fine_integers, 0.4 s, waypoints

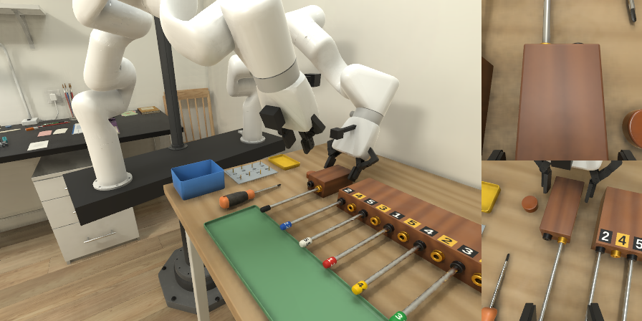R 638 -57 197, -5 51 -86, 100 9 -1, 38. L 628 166 49, -8 -49 -87, -99 16 0, 77. Camera 954 -468 371, -72 57 -40, 63 77 -3
63801,-5715,19711,-18173,-19955,-4932,3780,62814,16587,4940,17578,-20633,4626,7700

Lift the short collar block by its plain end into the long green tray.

63826,-5738,19707,-18178,-19953,-4929,3780,62597,15364,2857,17598,-20632,4664,7700
